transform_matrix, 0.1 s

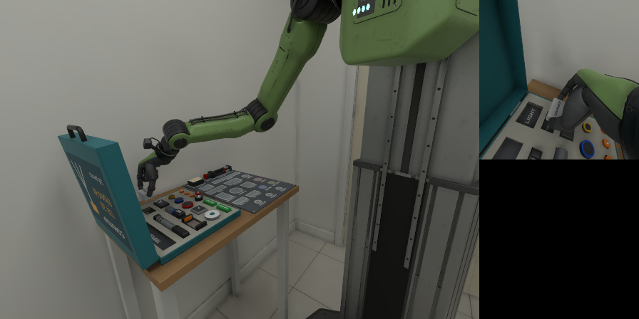R 486 -478 892, 29 5 -95, 30 -95 5, 26, tips 15 19 124, 15 74 125, 6 45 63, -10 43 56. Base. Camera 536 236 1159, -47 -84 -27, -86 51 -6
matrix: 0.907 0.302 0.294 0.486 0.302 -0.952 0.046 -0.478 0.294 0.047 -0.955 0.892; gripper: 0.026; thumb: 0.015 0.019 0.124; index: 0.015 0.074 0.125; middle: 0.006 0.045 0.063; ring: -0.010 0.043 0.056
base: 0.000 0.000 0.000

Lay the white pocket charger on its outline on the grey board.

matrix: 0.907 0.302 0.295 0.485 0.302 -0.952 0.046 -0.478 0.294 0.047 -0.955 0.896; gripper: 0.011; thumb: 0.016 0.036 0.121; index: 0.017 0.057 0.122; middle: 0.006 0.045 0.062
